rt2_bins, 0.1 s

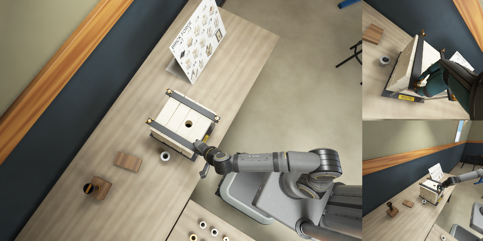R 530 115 236, -1 1 -100, 91 -41 -1, 10, tips 9 23 104, 13 54 106, 6 37 62. Base. Camera 523 282 1243, 14 -23 -96, -86 -51 0

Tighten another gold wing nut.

0 128 128 128 128 128 103 255 128 128 128 128 128 128 128 128 128 128 128 128
